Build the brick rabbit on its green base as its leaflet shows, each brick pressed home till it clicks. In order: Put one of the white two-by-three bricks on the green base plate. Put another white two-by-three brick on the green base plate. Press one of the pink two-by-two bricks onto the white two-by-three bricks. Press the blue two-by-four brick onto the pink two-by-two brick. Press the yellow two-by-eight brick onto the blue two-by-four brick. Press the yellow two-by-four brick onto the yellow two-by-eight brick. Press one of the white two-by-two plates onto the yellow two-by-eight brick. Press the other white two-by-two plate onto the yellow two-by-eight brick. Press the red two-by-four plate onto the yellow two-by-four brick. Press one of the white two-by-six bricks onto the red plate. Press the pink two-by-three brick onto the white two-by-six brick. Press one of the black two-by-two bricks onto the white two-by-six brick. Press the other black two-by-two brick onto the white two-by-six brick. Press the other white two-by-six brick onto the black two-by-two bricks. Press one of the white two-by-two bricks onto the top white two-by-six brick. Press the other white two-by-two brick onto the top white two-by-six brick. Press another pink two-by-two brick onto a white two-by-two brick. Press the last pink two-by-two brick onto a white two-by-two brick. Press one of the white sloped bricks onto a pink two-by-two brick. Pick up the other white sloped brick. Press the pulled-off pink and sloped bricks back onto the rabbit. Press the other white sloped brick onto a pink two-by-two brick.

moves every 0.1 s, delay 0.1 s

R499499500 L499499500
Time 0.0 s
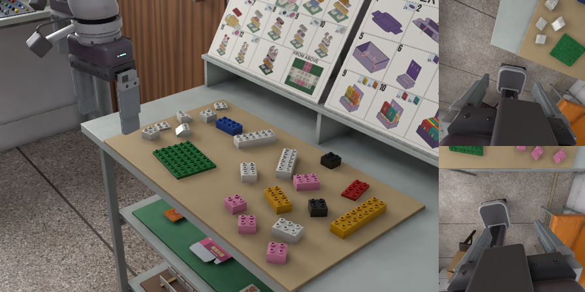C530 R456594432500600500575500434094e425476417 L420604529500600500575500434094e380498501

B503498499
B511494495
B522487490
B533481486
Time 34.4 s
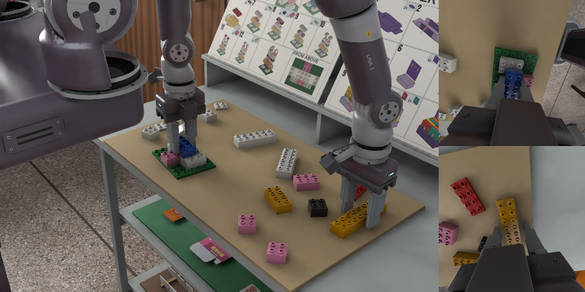C530 R563654448500600501563501423049e530536436 L477649504500600500414500449030e465523501

R499500500
hold
L499501500
R499498500500499500460 L499501500499500500518
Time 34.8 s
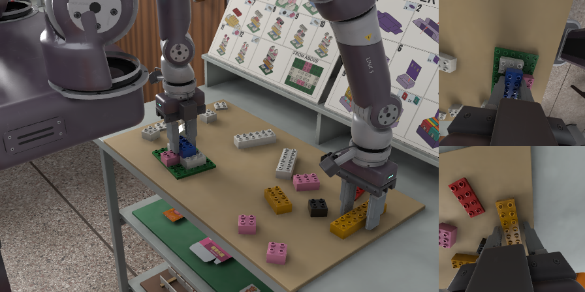C530 R563655448500600501563501423049e530537436 L477649504500600500414500449030e465523501

R499498500500499500460
R499499500500500500463
L499499500500500499500
R498497500 L499497500
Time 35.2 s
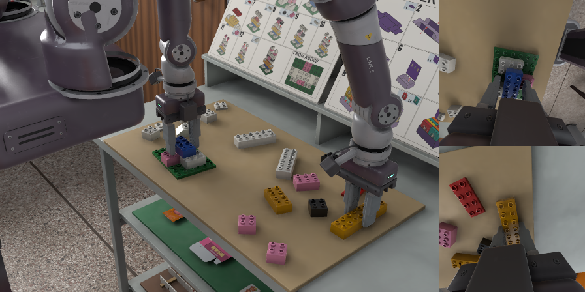C530 R563655448500600501564501423031e530537436 L477649504500600500414500449048e465523501

R497490501500499500500 L498491502500499500500
R495481503500497499500 L496484505500496501500
R486473509500491499500 L492480511499488506500
R475470516499484500500 L488479517498479511500
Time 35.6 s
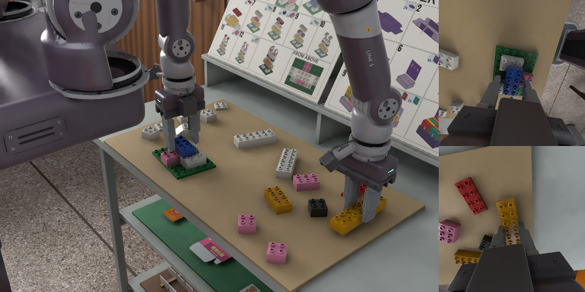C530 R563651448500600501565500424031e530533436 L477646505500600500415500447048e464520502

R464476524499480501500 L485480524498473510500
R456485529500479501500 L485483529500470506500
R452491532500478501500 L485486531501470502500
R451494532500478501500 L485488531502470500500
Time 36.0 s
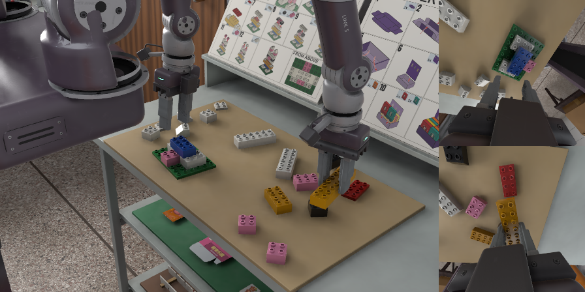C530 R549642457501600500583500444031e523521444 L472637514489599495441490420048e461513510

R451496531500478501500 L485489532503469499500
R452497531501478501500 L486490533504469499500
R452497531501478501500 L485490532504470499500
R452496532500478500500 L486491533504470498500
